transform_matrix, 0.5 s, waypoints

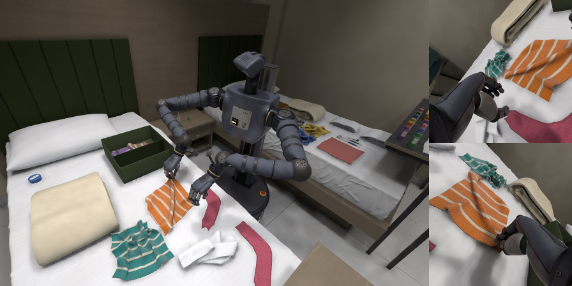R 499 -165 621, 3 0 -100, 100 -3 3, 0, tips 14 48 122, 22 49 125, 2 50 127, -12 47 121, -28 49 109. L 568 86 702, 8 9 -99, -91 41 -4, 32, tips 15 -23 124, 21 -70 125, 4 -70 125, -12 -71 122, -27 -72 109. Base. Camera 1055 478 1437, -68 -47 -56, -60 79 7
right matrix: 0.030 0.999 0.031 0.499 1.000 -0.030 0.000 -0.165 0.001 0.031 -1.000 0.621; gripper: 0.000; thumb: 0.014 0.048 0.122; index: 0.022 0.049 0.125; middle: 0.002 0.050 0.127; ring: -0.012 0.047 0.121; little: -0.028 0.049 0.109
left matrix: -0.405 -0.911 0.079 0.568 -0.908 0.411 0.085 0.086 -0.110 -0.037 -0.993 0.702; gripper: 0.032; thumb: 0.015 -0.023 0.124; index: 0.021 -0.070 0.125; middle: 0.004 -0.070 0.125; ring: -0.012 -0.071 0.122; little: -0.027 -0.072 0.109
base: 0.000 0.000 0.000

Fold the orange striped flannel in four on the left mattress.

right matrix: 0.029 0.999 0.040 0.496 0.999 -0.028 -0.023 -0.176 -0.022 0.041 -0.999 0.637; thumb: 0.021 0.082 0.101; index: 0.018 0.025 0.113; middle: 0.005 0.036 0.119
left matrix: -0.356 -0.932 0.060 0.561 -0.930 0.360 0.078 0.071 -0.095 -0.028 -0.995 0.690; little: -0.028 -0.072 0.109
